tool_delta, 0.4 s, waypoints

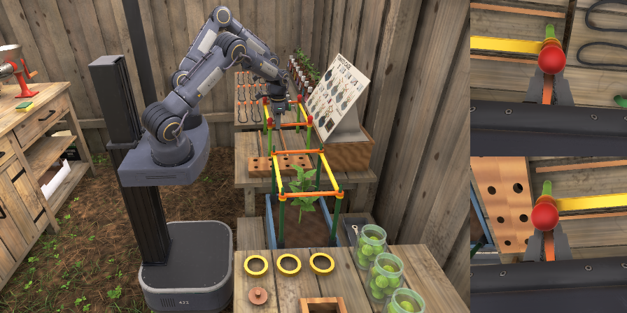R 159 639 1267, 0 100 0, -1 0 100, 12. L 157 639 1527, 0 100 0, -1 0 100, 12. Base. Camera 1561, -3 53 85, 100 6 0

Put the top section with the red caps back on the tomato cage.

R500500489500500500488 L500500489500500500488 B500500500
